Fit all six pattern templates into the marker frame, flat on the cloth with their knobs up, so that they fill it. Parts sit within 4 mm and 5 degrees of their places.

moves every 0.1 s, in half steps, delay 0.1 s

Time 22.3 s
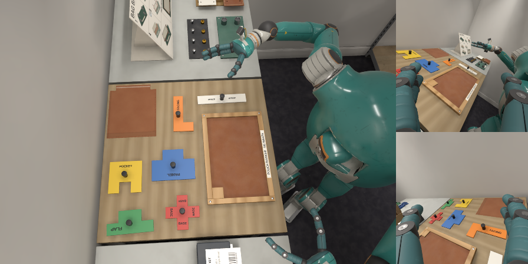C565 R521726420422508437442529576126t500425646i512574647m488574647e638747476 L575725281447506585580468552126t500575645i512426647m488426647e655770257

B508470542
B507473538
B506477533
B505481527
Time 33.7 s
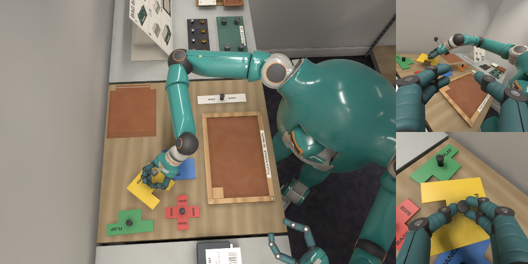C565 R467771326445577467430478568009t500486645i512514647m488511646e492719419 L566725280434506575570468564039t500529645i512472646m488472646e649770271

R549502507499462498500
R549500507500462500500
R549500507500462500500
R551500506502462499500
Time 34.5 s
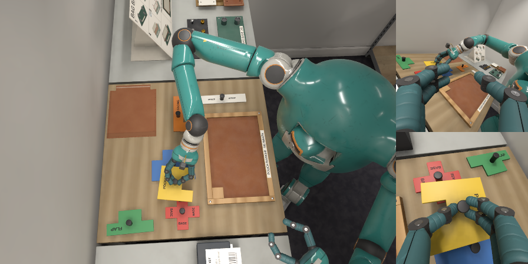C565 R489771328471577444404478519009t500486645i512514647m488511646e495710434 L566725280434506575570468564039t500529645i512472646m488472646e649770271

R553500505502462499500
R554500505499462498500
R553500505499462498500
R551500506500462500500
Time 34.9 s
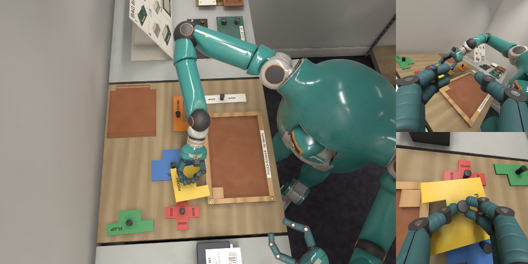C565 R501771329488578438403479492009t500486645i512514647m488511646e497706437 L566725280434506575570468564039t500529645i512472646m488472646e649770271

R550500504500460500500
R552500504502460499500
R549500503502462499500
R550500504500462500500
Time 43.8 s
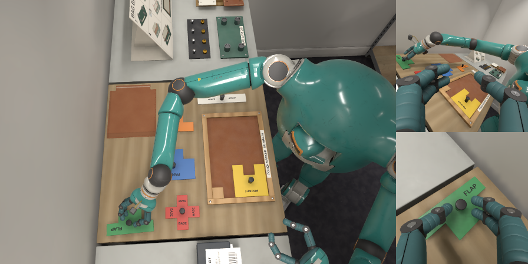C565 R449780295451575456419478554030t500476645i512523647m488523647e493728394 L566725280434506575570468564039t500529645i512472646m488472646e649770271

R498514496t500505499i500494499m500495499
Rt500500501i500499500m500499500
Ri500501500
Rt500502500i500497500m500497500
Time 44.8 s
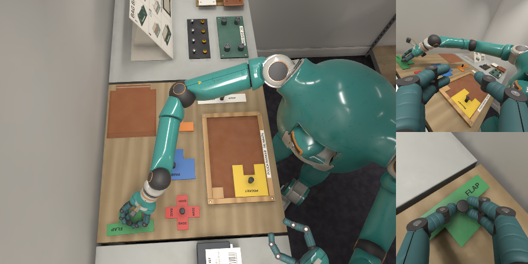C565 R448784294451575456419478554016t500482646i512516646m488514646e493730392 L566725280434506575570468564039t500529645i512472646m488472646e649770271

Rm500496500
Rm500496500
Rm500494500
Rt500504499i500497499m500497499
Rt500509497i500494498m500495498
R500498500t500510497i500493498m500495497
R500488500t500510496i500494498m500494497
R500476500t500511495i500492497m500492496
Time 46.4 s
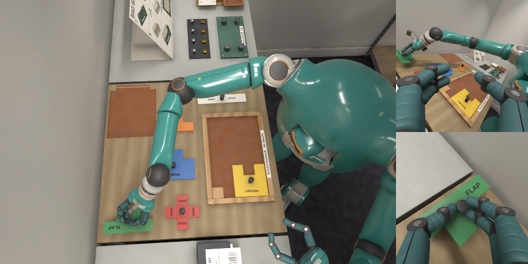C565 R448774294451575456419478554010t500485645i512514646m488509646e492726393 L566725280434506575570468564039t500529645i512472646m488472646e649770271

R503498501500498500500
R512494508500494500500
R523490514500488500500
R541488524501478497500e493480544
R553486531501470497500e492474558
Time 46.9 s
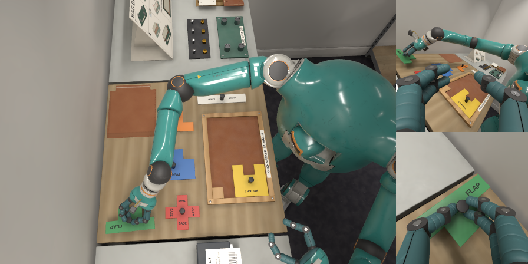C565 R451773295453575454416478550010t500485645i512514646m488509646e492725396 L566725280434506575570468564039t500529645i512472646m488472646e649770271

R562490538500466500500
R568498540500462500500
R570498539500460500500
R570498539500462500500
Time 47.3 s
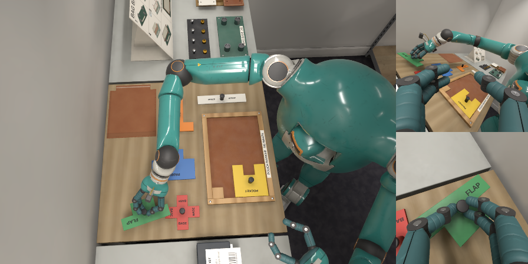C565 R464771303466576444407479529010t500485645i512514646m488509646e491720409 L566725280434506575570468564039t500529645i512472646m488472646e649770271

R568500540502462499500
R567500538502460499500
R569500538499460498500
R570500539499462498500
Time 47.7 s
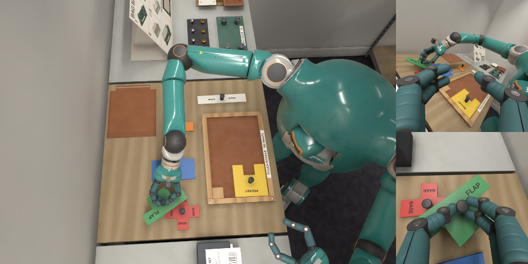C565 R479771311483576437402479501010t500485645i512514646m488509646e492715421 L566725280434506575570468564039t500529645i512472646m488472646e649770271

R570500539500462500500
R569500538500462500500
R569500538500462500500
R569500538500460500500e510474522
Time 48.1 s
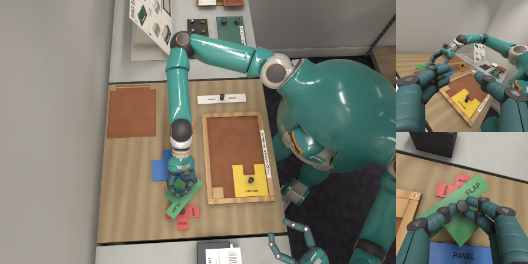C565 R495771319501576435406479474010t500485645i512514646m488509646e494710430 L566725280434506575570468564039t500529645i512472646m488472646e649770271

R569500538502460499500
R568500536502462499500
R571500537500462500500
R571502537500460500500
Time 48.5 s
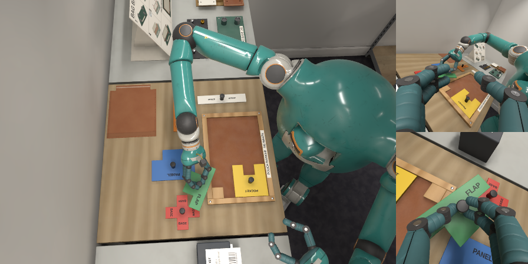C565 R510771327520576439417480448010t500485645i512514646m488509646e496705435 L566725280434506575570468564039t500529645i512472646m488472646e649770271

R569500538500460500500
R566504537500462500500
R557516530499468498500
R545530524499474498500
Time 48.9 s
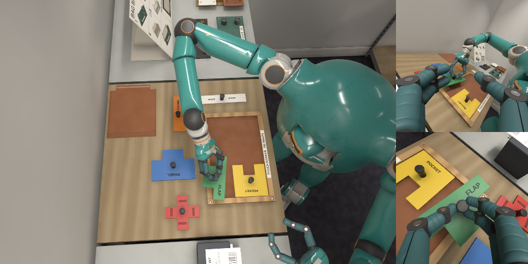C565 R525771335536576446435479427010t500485645i512514646m488509646e497704438 L566725280434506575570469564039t500529645i512472646m488472646e649770271

R525536513500486500500
R508534503
R500520500502498499500
R500508500
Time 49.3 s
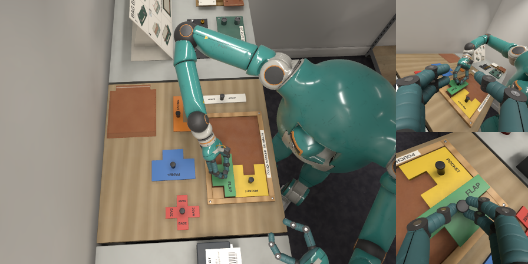C565 R531778339542576451444479420010t500485645i512514646m488509646e497708437 L566725280434506575570468564039t500529645i512472646m488472646e649770271

R500500500500500500500
hold
hold
R498506501501502502500
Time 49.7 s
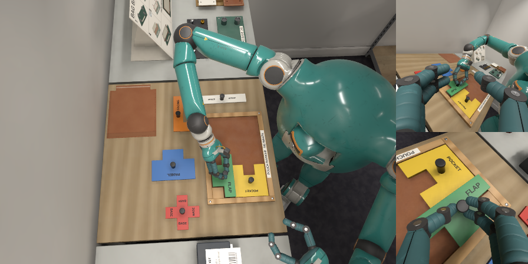C565 R532779339543576451444480419010t500485645i512514646m488509646e496709437 L566725280434506575570468564039t500529645i512472646m488472646e649770271

R498510501503502503500
R500512500
R500512500
R498514501
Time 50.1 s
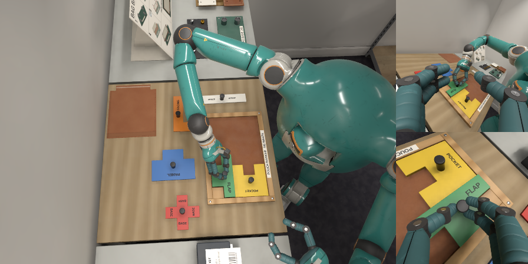C565 R531781339542577452444481419010t500485645i512514646m488509646e496710436 L566725280434506575570468564039t500529645i512472646m488472646e649770271

R500510500
R500506500
Rt500517493i500486494
hold
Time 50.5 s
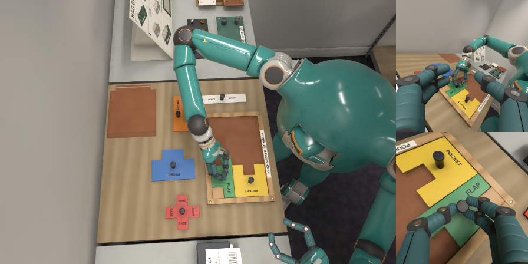C565 R531783339542577452444480420010t500485644i512514646m488509646e496711436 L566725280434506575570469564039t500529645i512472646m488472646e649770271

hold
R500502500500502500500
R500504500t500512495i500489496m500490496
Rt500504499i500496499m500496499
Rt500499500i500501500m500501500
Rt500498500i500502500m500502500
Rt500497500i500503500m500503500
Rt500497500i500503500m500503500
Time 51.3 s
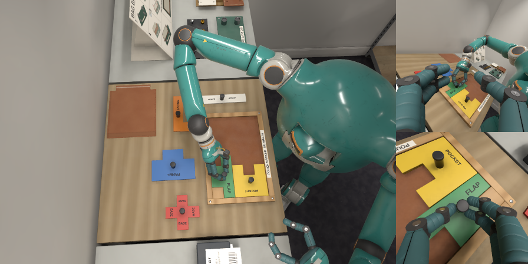C565 R531783339541577452443480420014t500482645i512517646m488511646e496711436 L566725280434506575570468564039t500529645i512472646m488472646e649770271

Rm500503500
Ri500501500m500504501
R500498500t500496500i500502500m500508501 L498500501
R499484503t500487500i500509500m500519500 L490504502498494496500
R493466505t500486500m500517500 L480510504495488493500
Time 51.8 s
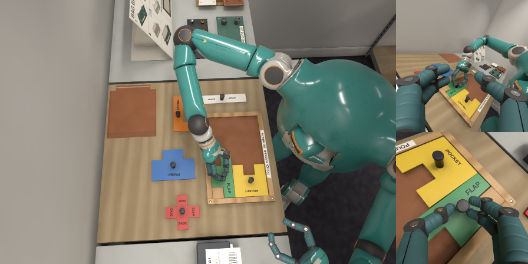C565 R531783339541577452443481420021t500479645i512519646m488516646e496711436 L566725280433507574569468565039t500529645i512472646m488472646e649770271

R479448507500502500500t500493500m500510500 L468516507492482491500
R464442507500506500500m500502500 L459520511490478487500
R435458500497516499500 L453522512488474483500
R407478492497524499500 L449522513486470482500
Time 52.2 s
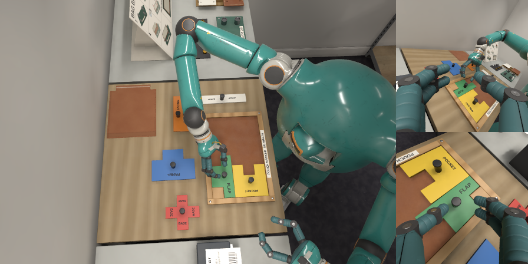C565 R525772340539577450440480422041t500470645i512527646m488529646e498704439 L558729282425517564557467576039t500529645i512472646m488472646e650770271

R396490491497528499500 L447522512486468482500
R392492493497530499500 L445522513486468482500
R394492498497532497500 L445524515488470481500e471488499
R394490502495532498500 L447524514488470481500e464488503
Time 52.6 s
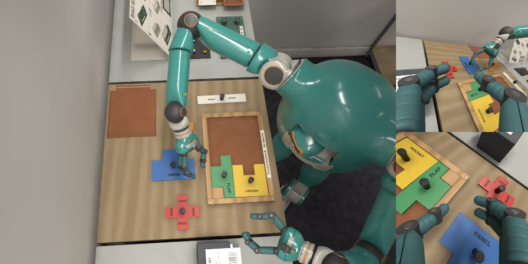C565 R503770338529576441425480437041t500470645i512528646m488528646e500701442 L546734284416533543534470589039t500529645i512472646m488472646e648768269

R395490509496534500500 L447524514486468482500
R397492514496536500500 L447524514486468482500
R401490519496538500500 L446524517486468482500
R410490524496538500500 L446526517486470482500
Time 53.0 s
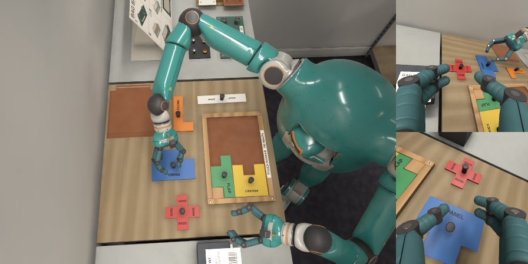C565 R480767341513573433412478458041t500470645i512528646m488528646e501699443 L535740287414548520509475597039t500529645i512472646m488472646e639765270

R422490527497534499500 L447528519486470482500
R438492527497528499500 L447528519486468482500e429482527
R456494524498522501500 L446532521486468482500e426482535
R470498517498516501500 L446534526486468482500e429468527
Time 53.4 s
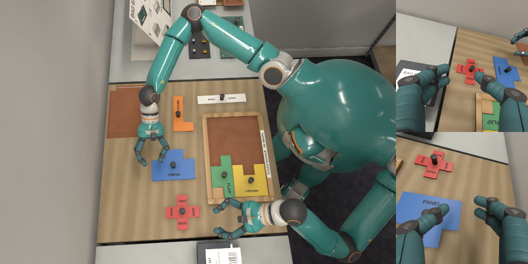C565 R464765346498572430404478481041t500470645i512528646m488528646e502696445 L523746290420560496484486598039t500529645i512472646m488472646e625760273

R486498508 L447536528486470482500e432450514
L447538529486470482500e431438513
L449544533486468482500e428436525
L451548539486470482500e425436539
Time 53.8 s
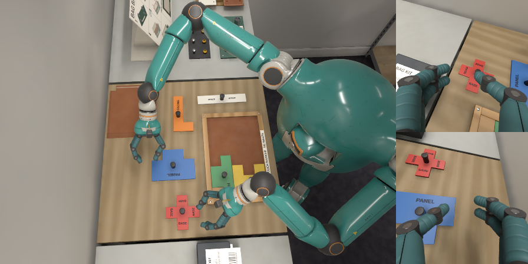C565 R461765348494571430404478485041t500470645i512528646m488528646e503694446 L512755296432568472461499592039t500529645i512472646m488472646e610751277

L455552546486470482500e425434552
L455556548488470483500e425434568
L460554544489472485500e431440578
L463550536490478487500e445450583
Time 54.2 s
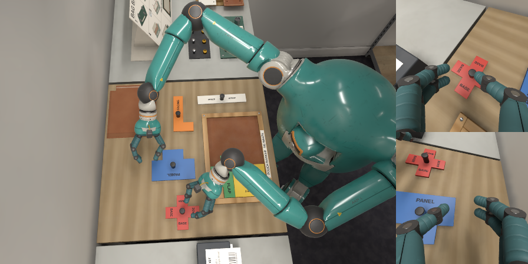C565 R462765348494571430404478485041t500470645i512528646m488528646e503694446 L502766305450572452443514581039t500529645i512472646m488472646e594737289

L475542522494484492500e464466564
L485530506496492495500e482478538
L493520499e493492514
R500500500
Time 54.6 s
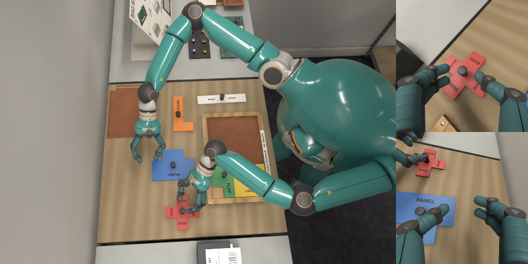C565 R462765348494571430404478485041t500470645i512528646m488528646e503695446 L498775309460572444436522574039t500529645i512472646m488472646e585729302

L500502500502500499500
hold
hold
L497510493503500501500t500496500i500504500m500504500e499496498
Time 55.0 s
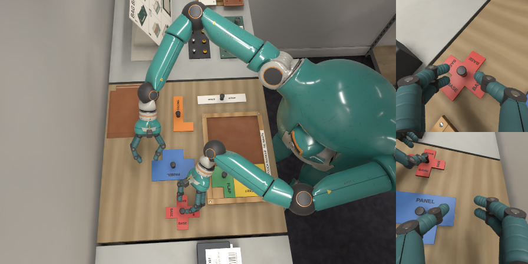C565 R462765348494571430404478485041t500470645i512528646m488528646e503694446 L497775309460573444436521574039t500529645i512472646m488472646e585728303

L494520487503498501500t500495500i500505500m500505500e498490496
L493528483e497490499
L492532486502500499500t500495500i500505500m500505500e497494503
L492524491t500497500i500502500m500502500
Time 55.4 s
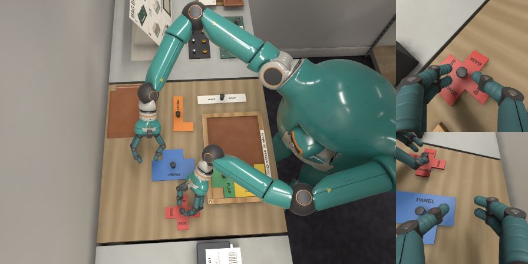C565 R462765348494571430404478485041t500470645i512528646m488528646e503695446 L496780306460573445435520573031t500524645i512477646m488477646e584727303

L494520496t500491497i500506498m500506498
L499514498t500497499i500502499m500502499
L499504498t500492498i500506499m500506499
Lt500501501i500500501m500500501
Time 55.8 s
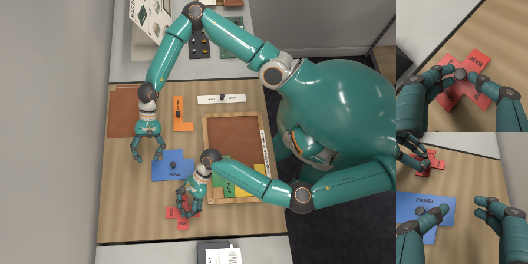C565 R462765348494571430404478485041t500470645i512528646m488528646e503694446 L495783305460574445435520574020t500518644i512481645m488481645e584728304

Lt500496500i500503500m500503500
Lt500499502i500502501m500502501
Li500503501m500503501
Lt500503501i500498501m500503501
Lm500504500
Lm500505500
Lm500505500
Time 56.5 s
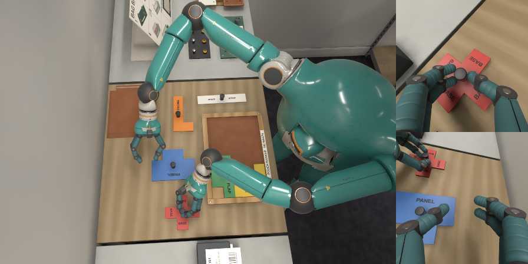C565 R462765348494571430404478485041t500470645i512528646m488528646e503694446 L495783305460574445436520574017t500518645i512482647m488485647e584728304

Lm500505500
Lm500505500
Lm500503500
Lt500494498i500505498m500504498
Lt500490497i500508498m500506497
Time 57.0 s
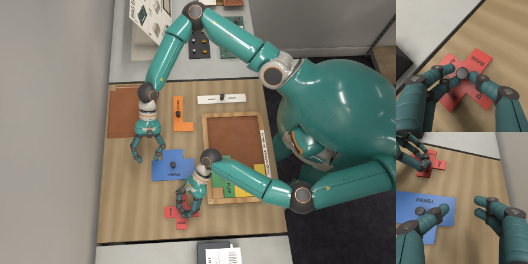C565 R462765348494571430404478485041t500470645i512528646m488528646e503694446 L495783305460574445436520574016t500519645i512481647m488491647e584728304

L500498500i500507498
L500488500m500507497
L500476500t500491496i500506498m500508496
L500466500t500489496i500508498m500510496
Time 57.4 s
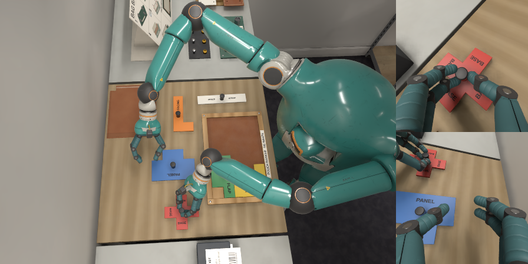C565 R462765348494571430404478485041t500470645i512528646m488528646e503694446 L495782305460574445436520574011t500516645i512485646m488491647e584727304

L500460500t500488495i500508497
L499464498t500487495i500509497m500511495
L500476500t500485493i500510496m500513494
L500488500t500483492i500512495m500514493
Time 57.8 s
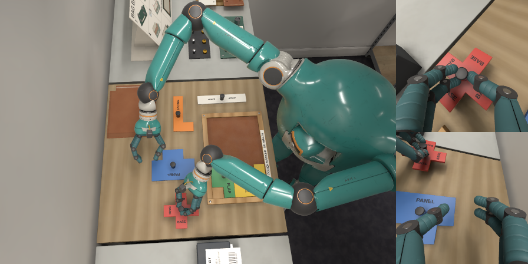C565 R462765348494571430404478485041t500470645i512528646m488528646e503694446 L495775305460574445436520574010t500516645i512485646m488492646e584723302

hold
hold
Lm500514494
L503498501
L509494507502506499500
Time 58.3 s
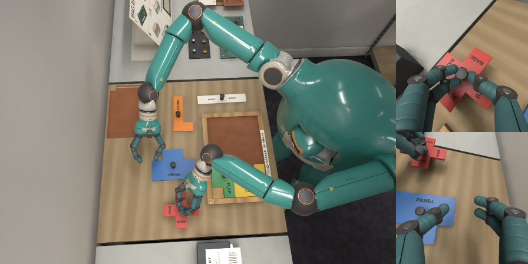C565 R462765348494571430404478485041t500470645i512528646m488528646e503694446 L495773305460574445436520574009t500515644i512486645m488492646e584722302

L519490514501512497500
L532488523503522497500
L541488530503530497500
L548492536501534497500
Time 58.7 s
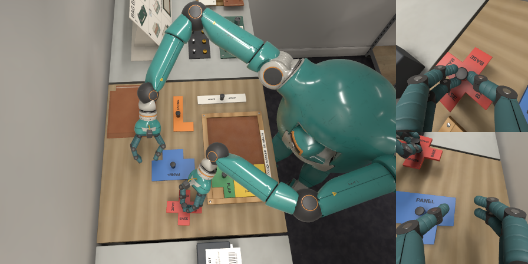C565 R462765348494571430404478485041t500470645i512528646m488528646e503694446 L499771308456575450443520580009t500515644i512486645m488492646e586721295

L554498540501536497500
L555500541500538500500
L554500540500538500500
L555500541500538500500
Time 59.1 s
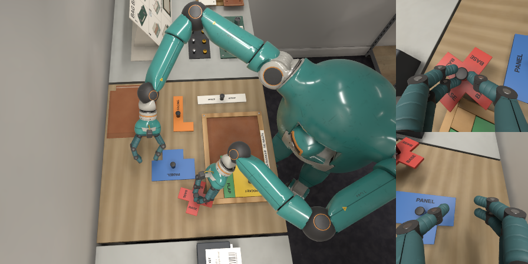C565 R462765348494571430404478485041t500470645i512528646m488528646e503694446 L510770316445575463466520592009t500515644i512486645m488492646e592721283

L553498540502538499500
L554500540500540500500e530506463
L554500540500540500500
L555500541500538500500
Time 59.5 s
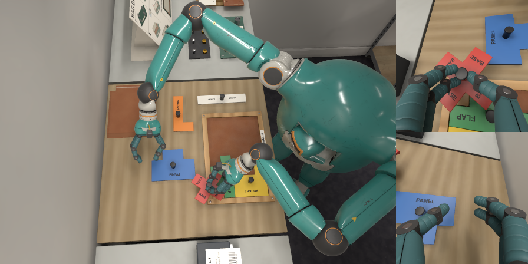C565 R462765348494571430404478485041t500470645i512528646m488528646e503694446 L521770325436575481493520598009t500515644i512486645m488492646e599721274

L553498540500538500500
L553500540499538498500
L553500540500540500500
L553500540500540500500
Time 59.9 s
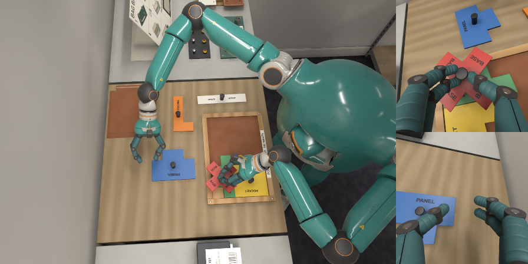C565 R462765348494571430404478485041t500470645i512528646m488528646e503694446 L533770335433574499521520596009t500515644i512486645m488492646e604721268

L552500539502538499500
L550500539502538499500
L550500539500538500500
L551500541500538500500t500483493i500513495
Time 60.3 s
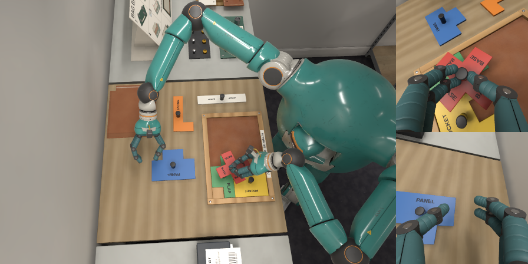C565 R462765348494571430404478485041t500470645i512528646m488528646e503694446 L544770344435574519547520586009t500515644i512486645m488492646e609720264

L551502541500538500500
L544514535500534500500
L533524525500526500500e504500500
L517520514500514500500e493474503
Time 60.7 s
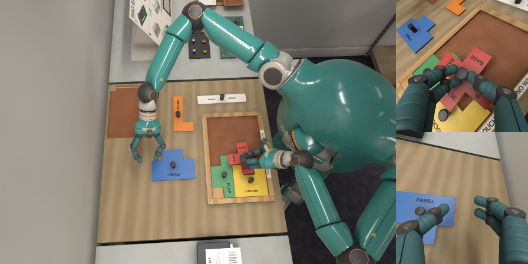C565 R462765348494571430404478485041t500470645i512528646m488528646e503694446 L555770353442574535569520570009t500515645i512486645m488492646e612719262

Le483442507
Le479428511
Le480428515
Le480430520
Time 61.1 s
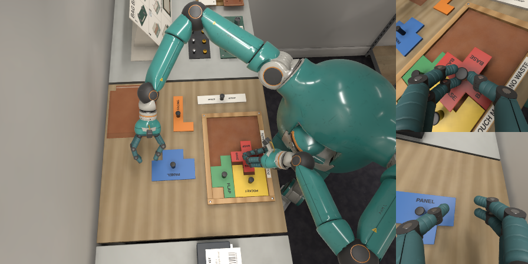C565 R462765348494571430404478485041t500470645i512528646m488528646e503694446 L557773355444574539573521565009t500515645i512486645m488492646e609710263

Le482432523
Le483436525
L500508500e483454525
L500522500e483482521
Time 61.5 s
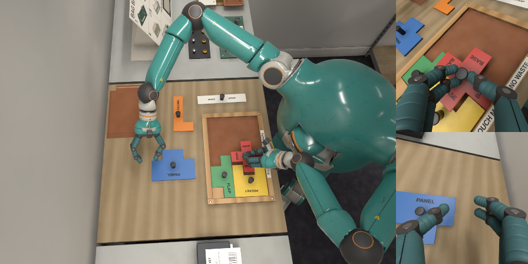C565 R462765348494571430404478485041t500470645i512528646m488528646e503694446 L557773355444574539573520566009t500515645i512486645m488492646e605696267

L500524500e488500512
L500512500e495504504
Le498500501
hold
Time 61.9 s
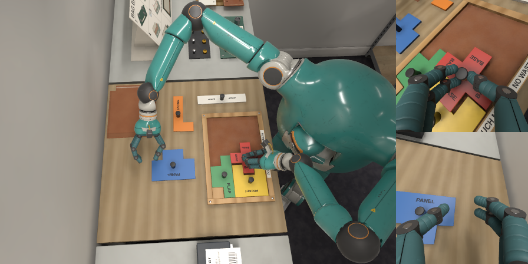C565 R462765348494571430404478485041t500470645i512528646m488528646e503694446 L557777355445574539573520566009t500515645i512486645m488492646e603694270

hold
L504500498497502497500
L509504496498504494500e504496498
L507508497e506512493
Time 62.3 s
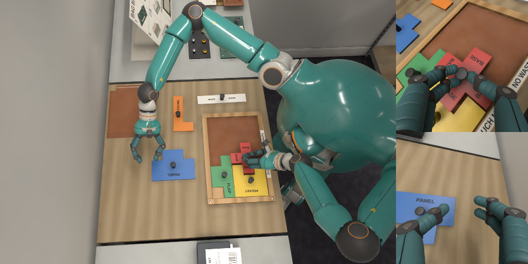C565 R462765348494571430404478485041t500470645i512528646m488528646e503694446 L558777354445575538573520565009t500515645i512486645m488492646e602693271

L502514499499502498500e503524492
L501514502e501530493
L501514502e503532492
L500512500e505530491
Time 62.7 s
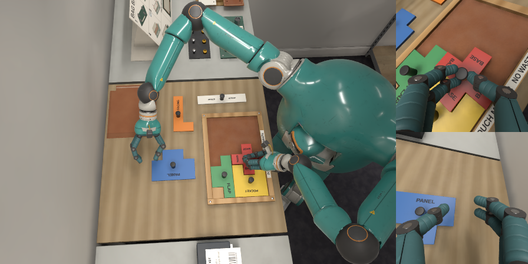C565 R462765348494571430404478485041t500470645i512528646m488528646e503694446 L559779354448576539575519564009t500515645i512486645m488492646e603697269

L499510498e506524493
hold
hold
hold
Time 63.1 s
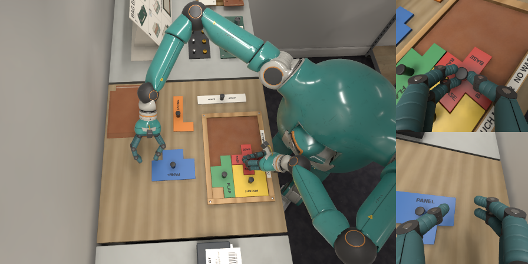C565 R462765348494571430404478485041t500470645i512528646m488528646e503694446 L558781354447576539575519564009t500515645i512486645m488492646e604702268

R495496485500504500500 L500504500500498500500
R492494466500506500500 Lt500487495i500510496m500510496
R488490448500510500500e479524472 L499504498500498500500t500496499i500504499m500504499
R485488435500514500500e474526461 L499502498t500501500i500499500m500499500
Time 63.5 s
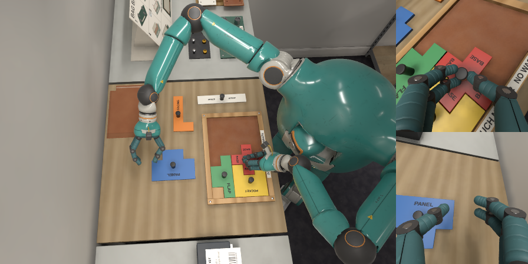C565 R461764345493571430403478487041t500470645i512528646m488528646e502697445 L558781354447576538574520564009t500515645i512486645m488492646e604702268

R485482419500516500500 L503488497t500502500i500498500m500498500
R488484412500520500500 L504470494t500503500i500497500m500497500
R492480407501522502500 L496450491500496500500t500504500i500496500m500496500
R499478407501524502500 L483444490500492500500t500512500i500488501m500482500
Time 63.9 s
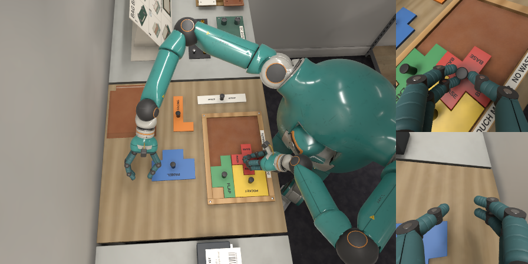C565 R458762328485571431402478498041t500470645i512528646m488528646e496703435 L559778354447576538574519565014t500518645i512484646m488490646e605699267

R509476406500526500500 L448462490501484502500t500510500i500490501e490462517
R519476413500526500500 L415486491501476502500t500507500
R524480426500524500500 L401500493501472502500
R526478440498522501500 L396500493502470504500
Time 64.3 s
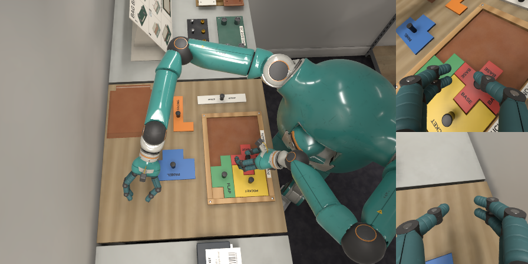C565 R459757308473572436404477515041t500470645i512528646m488528646e491708419 L549771351442575532566520573037t500528645i512474647m488474647e603692270

R528486459498516501500 L398502492502472506500i500499500e463518540
R522490475500510500500 L398504492500472504500
R510496489500506500500 L396502493500472504500
R503500497 L399502494502472504500
